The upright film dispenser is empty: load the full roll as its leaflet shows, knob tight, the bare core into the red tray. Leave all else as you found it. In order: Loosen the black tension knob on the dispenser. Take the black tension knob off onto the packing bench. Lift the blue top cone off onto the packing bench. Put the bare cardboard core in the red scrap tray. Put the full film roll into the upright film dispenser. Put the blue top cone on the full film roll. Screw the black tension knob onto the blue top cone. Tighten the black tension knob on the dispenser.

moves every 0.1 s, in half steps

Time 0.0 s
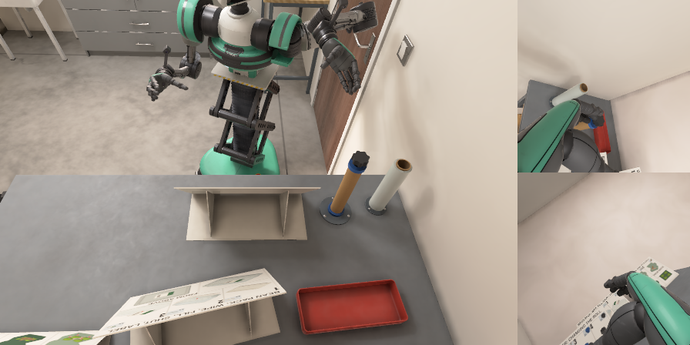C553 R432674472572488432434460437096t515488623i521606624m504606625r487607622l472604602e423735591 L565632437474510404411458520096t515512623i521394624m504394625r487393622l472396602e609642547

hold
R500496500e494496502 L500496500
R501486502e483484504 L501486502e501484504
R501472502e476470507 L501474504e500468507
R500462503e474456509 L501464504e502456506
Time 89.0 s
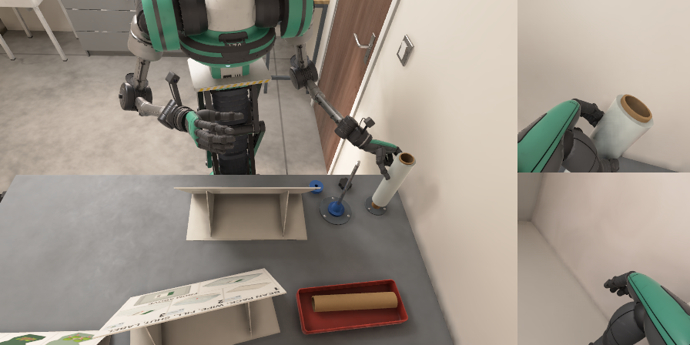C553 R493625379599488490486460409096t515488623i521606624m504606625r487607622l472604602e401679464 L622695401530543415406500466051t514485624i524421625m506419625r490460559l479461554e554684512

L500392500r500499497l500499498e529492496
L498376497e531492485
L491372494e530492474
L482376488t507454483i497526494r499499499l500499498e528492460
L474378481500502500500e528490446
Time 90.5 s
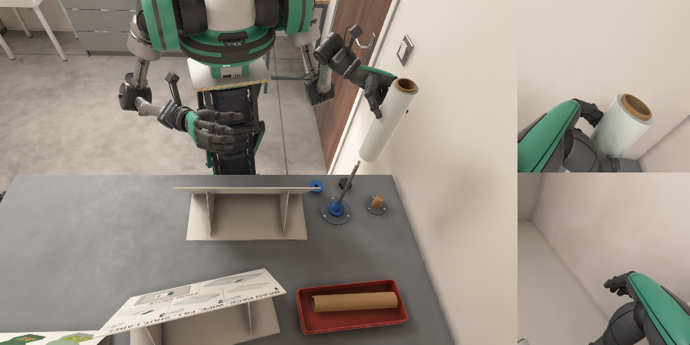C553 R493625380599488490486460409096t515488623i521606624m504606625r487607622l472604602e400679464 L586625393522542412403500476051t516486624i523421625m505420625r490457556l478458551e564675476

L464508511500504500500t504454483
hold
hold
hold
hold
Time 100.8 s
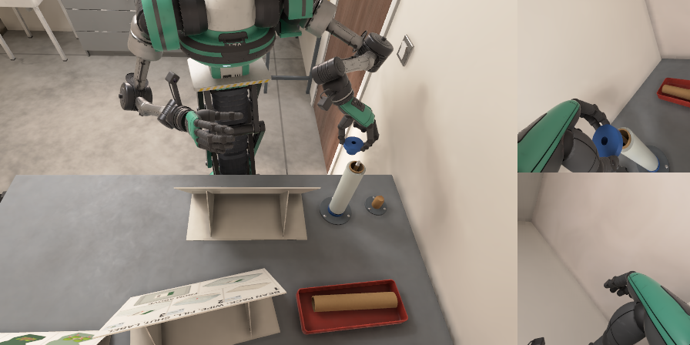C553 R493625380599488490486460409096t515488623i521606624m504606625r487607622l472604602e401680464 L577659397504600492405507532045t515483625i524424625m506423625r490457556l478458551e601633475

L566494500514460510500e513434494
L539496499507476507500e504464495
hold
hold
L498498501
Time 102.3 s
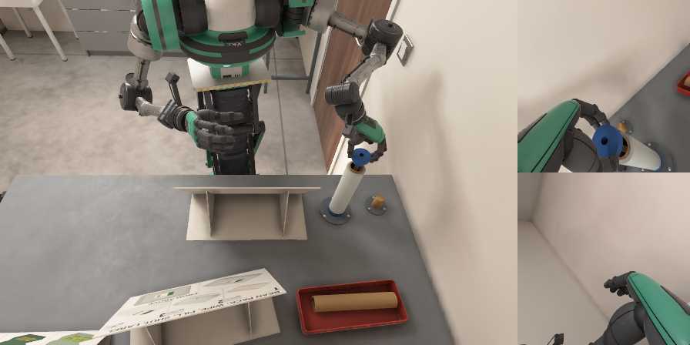C553 R493625380599488490486460409096t515488623i521606624m504606625r487607622l472604602e401680464 L582667392500600500401500513045t515483625i524424625m506423625r490457556l478458551e600622469

L500542500
L500542500
L499536498500500500500
L499526498
hold
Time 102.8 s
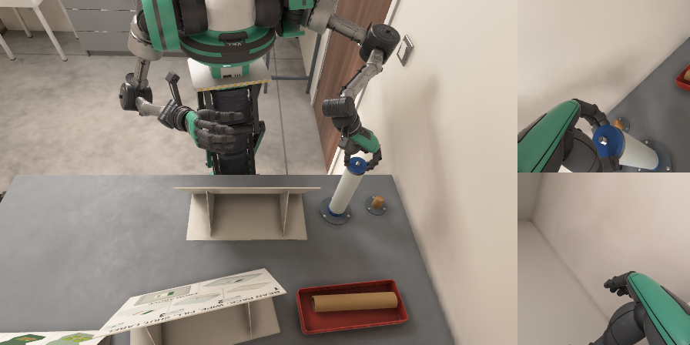C553 R493625380599488490486460409096t515488623i521606624m504606625r487607622l472604602e401680464 L582677392500600500401500512045t515482625i524424625m506422625r490457556l478458551e599626470

hold
hold
hold
Lt502475494i498513498m500513497
L497500500t501500500i500500501m500501500
Lt500501500i500499500m500499500
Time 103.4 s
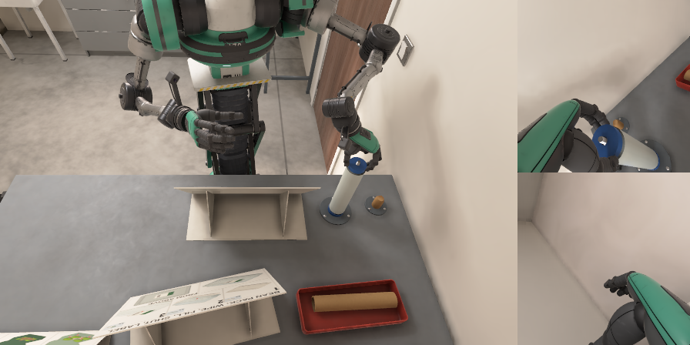C553 R493625380599488490486460409096t515488623i521606624m504606625r487607622l472604602e401680464 L582677392500600500401500512047t515483624i524423626m506421626r490457556l478458551e599626470

L500498500t500501500i500499500m500499500
Lt500501500i500499500m500499500
L500494500t500502500i500498500m500498500
L500482500t501509499i500492499m500492499r500502504l500501503
L498466501t500512499i500488499m500487499r500501504
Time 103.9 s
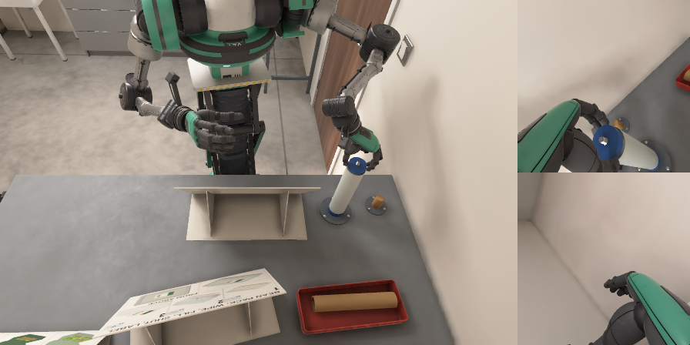C553 R493625380599488490486460409096t515488623i521606624m504606625r487607622l472604602e401680464 L582676392500600500401500513056t515488624i524418626m506417626r490458557l478459551e600625470

L499440506499500498500t500514500i499485500m500485500r500502507l501502506
L503428515491502494500t500512500i499487500m500488500r500500504l500501503e514474520
L510468549470506482500i500494500m500494500r500500503l500500503e532486566
L516522584452510470500t500503500m501500500r500500502l500500502e543504612
L518568598455514471500i500501500m500502500r500500502e537516625
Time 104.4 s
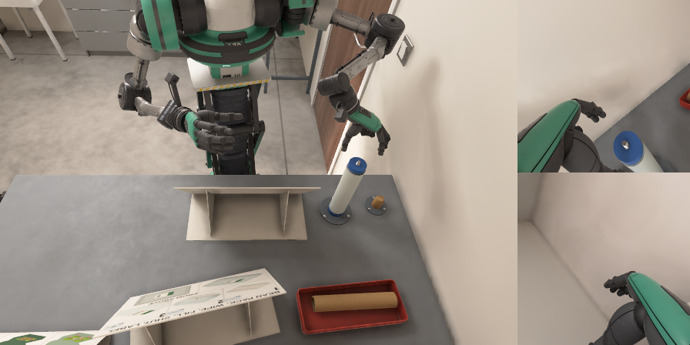C553 R493625379599488490486460409096t515488623i521606624m504606625r487607622l472604602e400679464 L584667400512597480402515515088t515504624i524402626m506401625r490459563l478460557e605622482

L517584586466516480500r500500502l501500502e522512607
L518598563490516493500e512504575
L519606541511518502500r500501501l501500501e505504548
L523610523526518509500r500501501
L523614515535516515500
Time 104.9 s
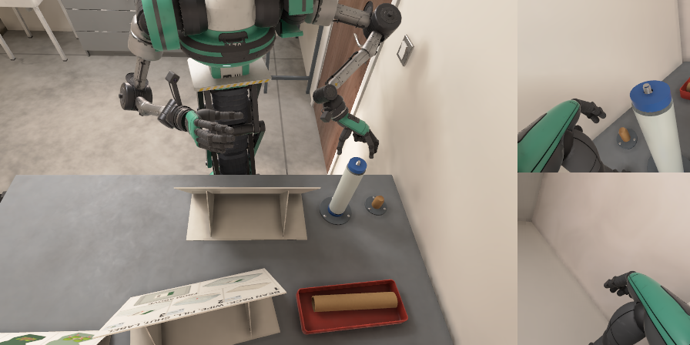C553 R493625380599488490486460409096t515488623i521606624m504606625r487607622l472604602e401679464 L589693415513595473407521529087t515504624i524403626m506403625r490460566l479461559e608625500

L524614513538516515500
L521610512538516515500
L515604511528512512500
L510592507517508507500
L504570502
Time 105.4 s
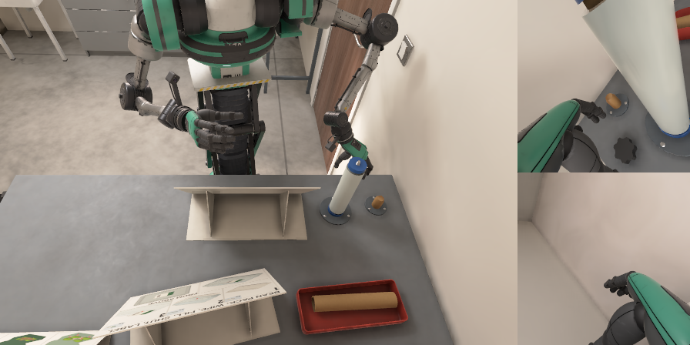C553 R493625380599488490486460409096t515488623i521606624m504606625r487607622l472604602e401679464 L594722419500600499410501543087t515504624i524403626m506403625r490460566l479461559e607631496

L502544499503502500500
L500522500
Le501496494
hold
hold
